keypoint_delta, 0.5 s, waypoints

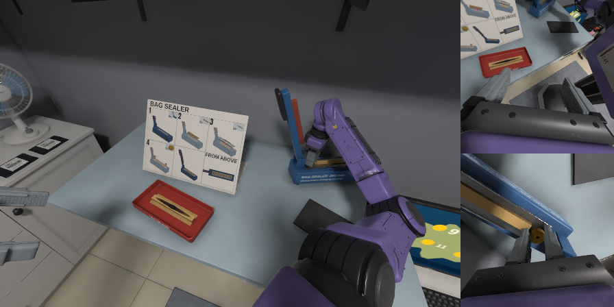R 315 514 555, 2 100 0, -67 1 -75, 27. L -314 286 165, 69 62 37, 50 -3 -87, 94. Base. Camera 1452, 0 65 76, 100 0 0

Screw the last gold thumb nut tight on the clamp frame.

R502501503459499519539499484 L500500499501499500501499500 B500500500
